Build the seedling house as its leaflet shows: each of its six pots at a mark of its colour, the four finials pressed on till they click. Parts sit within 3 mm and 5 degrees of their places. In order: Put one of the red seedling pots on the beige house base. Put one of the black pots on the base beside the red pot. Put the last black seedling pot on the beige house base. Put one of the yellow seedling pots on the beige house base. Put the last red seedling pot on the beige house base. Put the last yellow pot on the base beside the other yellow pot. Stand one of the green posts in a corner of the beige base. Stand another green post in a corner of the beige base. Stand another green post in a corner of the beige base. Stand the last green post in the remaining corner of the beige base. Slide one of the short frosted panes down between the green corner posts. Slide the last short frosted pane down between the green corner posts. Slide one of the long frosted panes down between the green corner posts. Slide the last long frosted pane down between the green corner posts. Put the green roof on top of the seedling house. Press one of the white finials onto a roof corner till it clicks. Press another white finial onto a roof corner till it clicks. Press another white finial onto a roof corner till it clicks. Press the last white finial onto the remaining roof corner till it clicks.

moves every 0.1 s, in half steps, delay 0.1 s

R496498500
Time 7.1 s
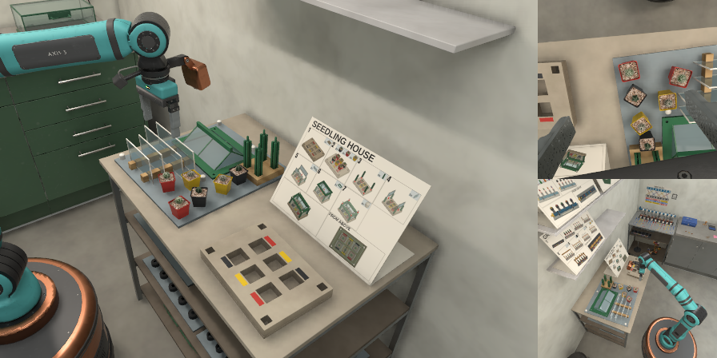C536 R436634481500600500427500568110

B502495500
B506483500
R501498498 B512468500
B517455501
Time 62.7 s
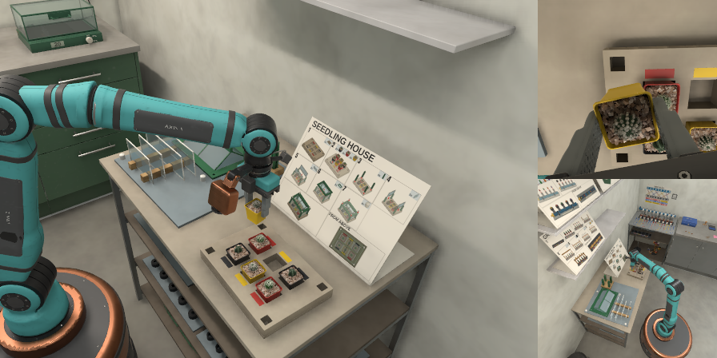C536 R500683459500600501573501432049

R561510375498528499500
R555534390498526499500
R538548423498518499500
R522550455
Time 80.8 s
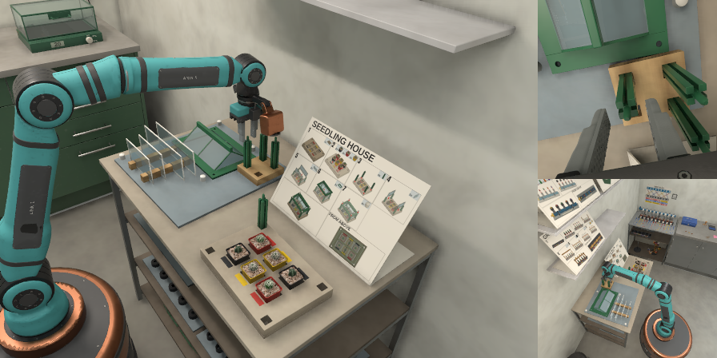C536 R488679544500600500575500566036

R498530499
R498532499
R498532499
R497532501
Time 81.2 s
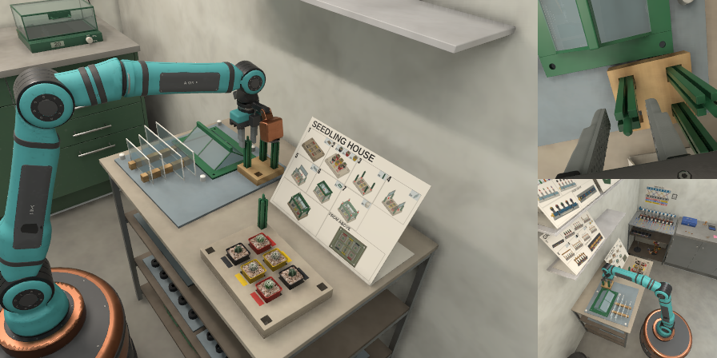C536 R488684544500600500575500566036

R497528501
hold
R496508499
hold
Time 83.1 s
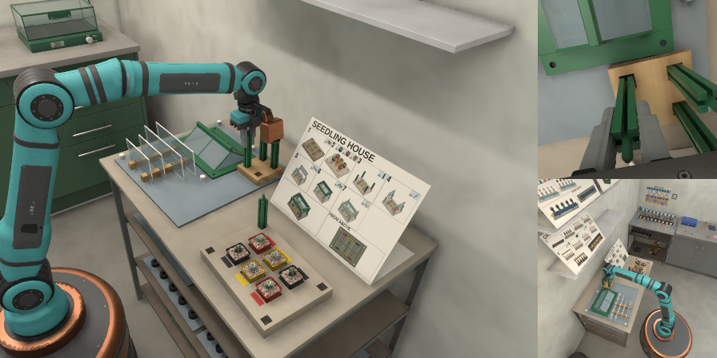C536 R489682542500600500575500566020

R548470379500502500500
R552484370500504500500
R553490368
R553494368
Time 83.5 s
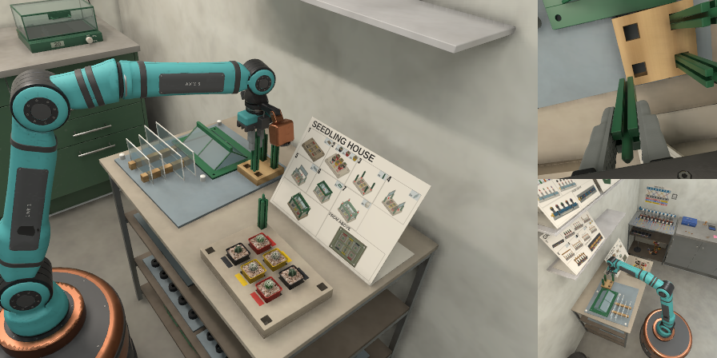C536 R496675525500600501576500565019

R553494368498502499500
R553494368
R553494368498504499500
R551494367
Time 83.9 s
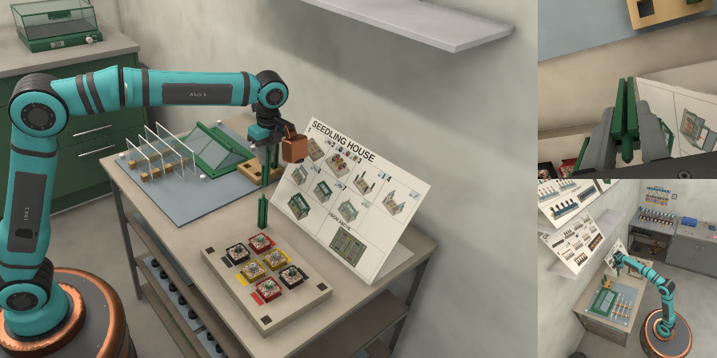C536 R505675504500600501577500564019

R551494367
R550492369498502499500
R552492370499504497500
R552494370
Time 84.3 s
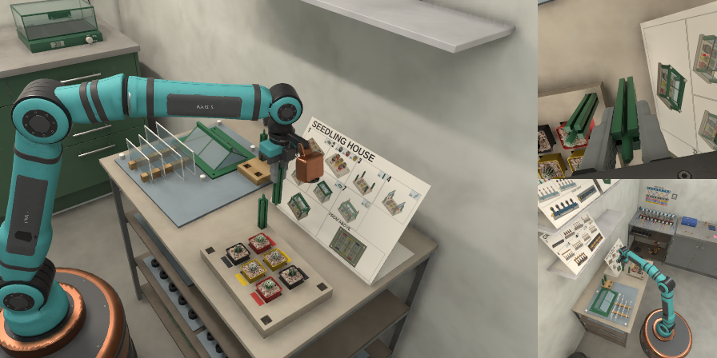C536 R514674482500600500578500563019

R553494368
R553492368500502500500
R553494368
R552494370500504500500
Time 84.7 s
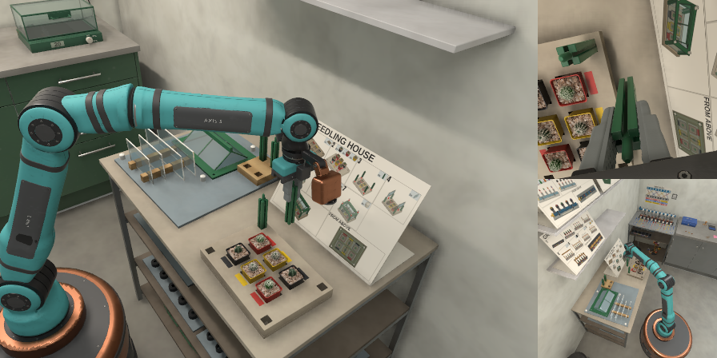C536 R523673461500600500579499562019

R550494369
R550494369
R551498367498502499500
R549506371498502499500
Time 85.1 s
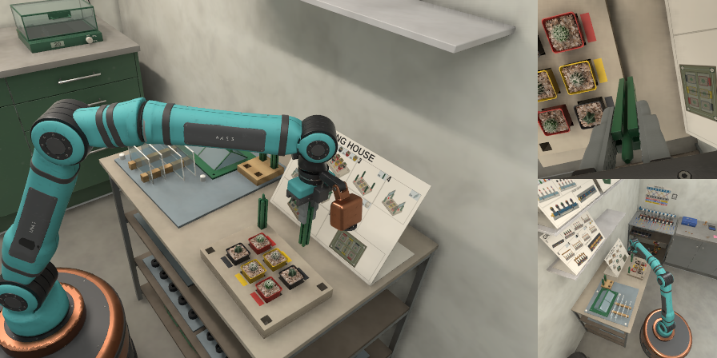C536 R531673440500600501580499561019

R544516386
R536526407498502499500
R524532438
R511530466
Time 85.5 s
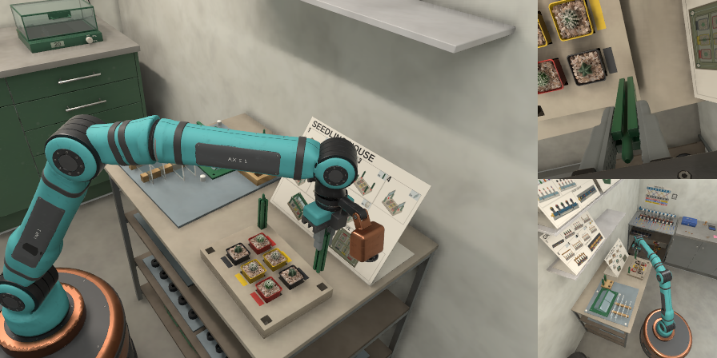C536 R539675421500600500580500560019

R503522486
hold
hold
hold
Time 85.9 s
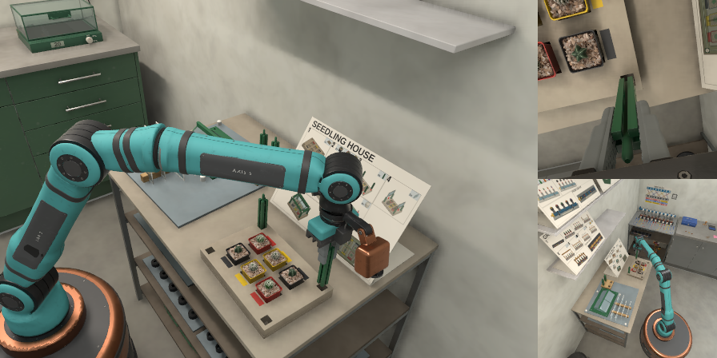C536 R541680417500600500580500559019

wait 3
R496494500
hold
hold
R497498501501500498500
R497502501500498496500
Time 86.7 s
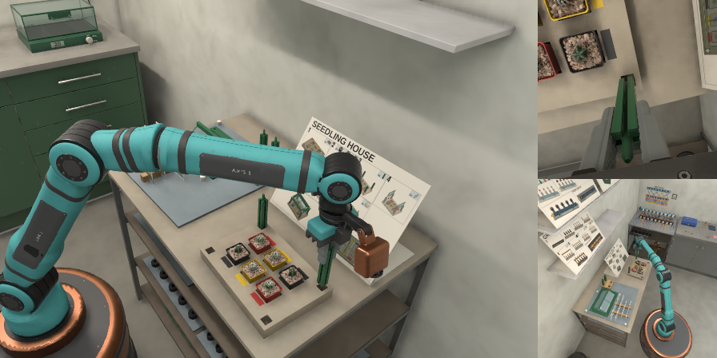C536 R541680417500600500580500559019

R495506502497498490500
R493508502498498489500
R491508501496500488500
R491510501498500489500
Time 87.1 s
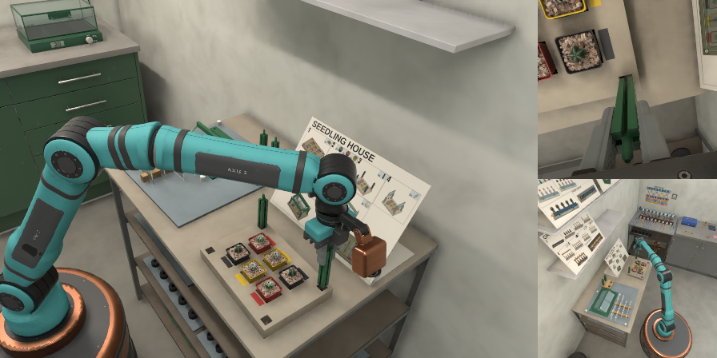C536 R541682417505600499580497560019

R491508501498500489500
R493506502500500489500
R494504500
R492500499500500496500
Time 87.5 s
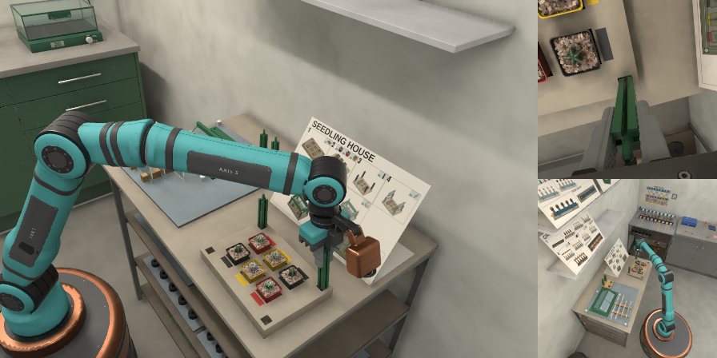C536 R540683417511599498580493560019

R491498501
R491498501
R491498501
R491496501499500502500
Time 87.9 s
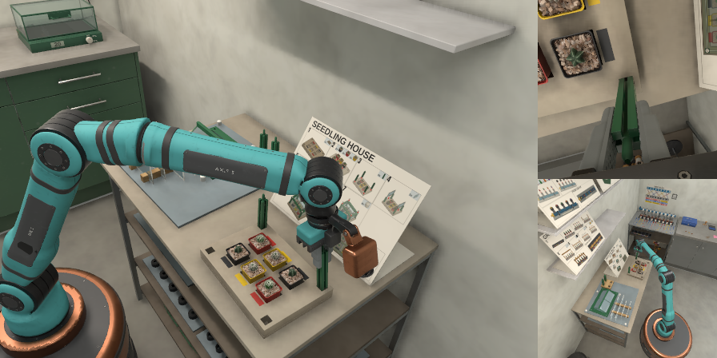C536 R539684417512599498579492560019

R491496501500500504500
R496498500502500507500
R498500499502500511500
R503502499501500513500
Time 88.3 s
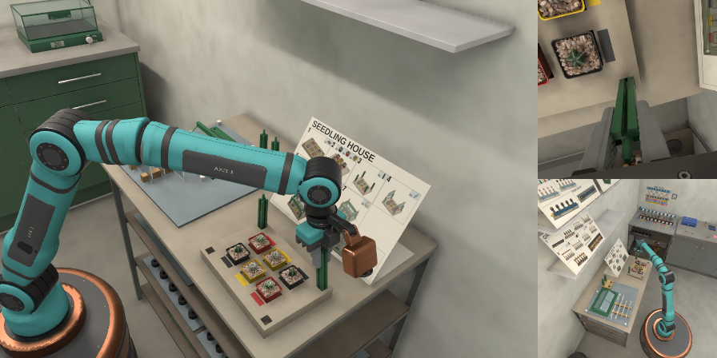C536 R539684417512599498580492560020

R504504500501500513500
R505508498501500513500
R505508498502500511500
R505508498502500511500
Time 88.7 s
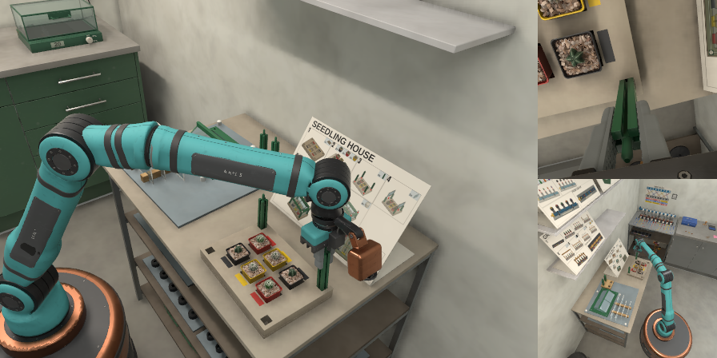C536 R540685417505600499580496560020

R505508498501500509500
R503506499
R500508500
R498510499
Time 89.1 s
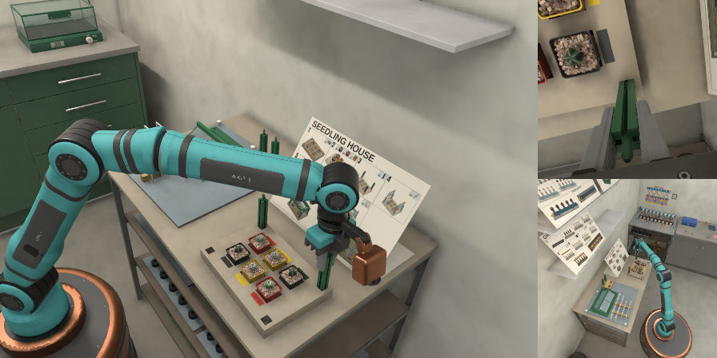C536 R541687417501600499580500560019

R498510499
R498510499
R498510499
hold
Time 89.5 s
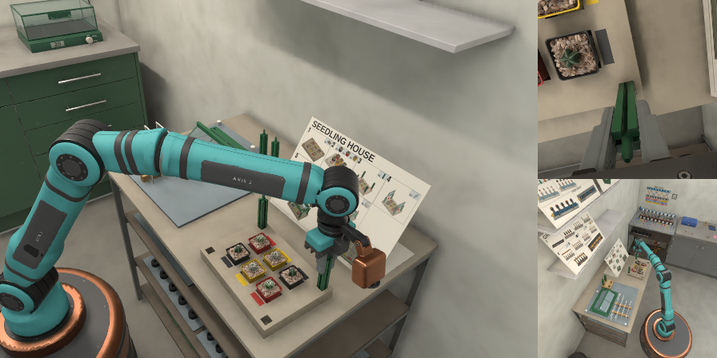C536 R541689417500600500580500560019

R496502499
hold
hold
hold
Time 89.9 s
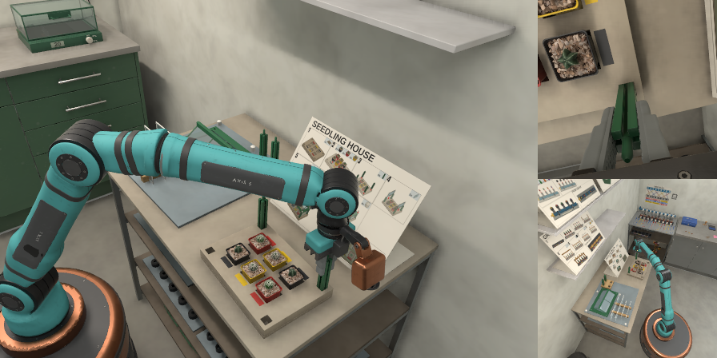C536 R541690417501600500580500560019

R498498499500500500514
hold
hold
R497496501
